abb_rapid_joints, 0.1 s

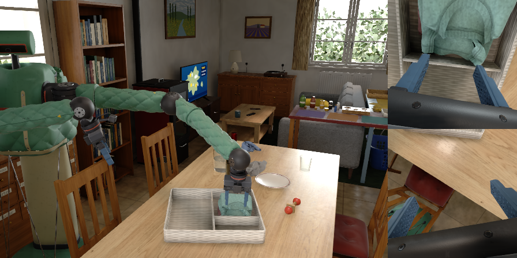R joints 88 -18 -81 74 90 -77 -14, 580 544 344, -10 36 -93, 96 27 0, 108. L joints 82 84 -102 56 97 -79 141, 546 1052 106, -11 -1 -99, 18 98 -3, 67. Torso joints 703. Base. Camera 1749 800 811, -95 6 -30, 6 100 0
T_ROB_R: MoveAbsJ [87.9,-18.3,-80.7,74.3,90.2,-77.0,-14.1], vmax, fine, tool0;
T_ROB_R: g_MoveTo 107.9;
T_ROB_L: MoveAbsJ [82.1,84.1,-101.7,56.3,97.4,-78.5,140.9], vmax, fine, tool0;
T_ROB_L: g_MoveTo 66.6;
Set_torso [702.8];
Set_base [0.0,0.0,0.0];

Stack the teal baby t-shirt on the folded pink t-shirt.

T_ROB_L: MoveAbsJ [81.4,82.7,-101.4,53.7,98.3,-81.4,131.9], vmax, fine, tool0;
T_ROB_L: g_MoveTo 61.6;
